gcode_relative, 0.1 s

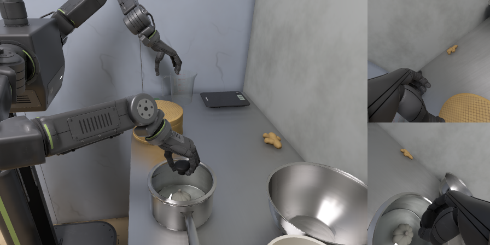R 488 -345 135, 2 2 -100, 100 0 2, 22, tips 12 23 104, 17 58 105, 3 57 105, -11 52 102, -23 54 92. L 494 54 250, 0 0 -100, -98 -17 0, 60, tips 12 -3 104, 18 -75 105, 3 -75 106, -10 -76 102, -23 -75 91. Camera 405 -885 570, 14 86 -49, 99 -15 2

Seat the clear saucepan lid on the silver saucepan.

T1 G91 G1 X0.0 Y0.0 Z0.0 A0.0 B0.0 C0.0 S6.8
T1 M100 (thumb) 0.0 -14.0 5.0
T1 M100 (index) 0.0 9.0 3.0
T1 M100 (middle) -1.0 6.0 2.0
T2 G91 G1 X0.0 Y0.0 Z0.0 A0.0 B0.0 C0.0 S60.1
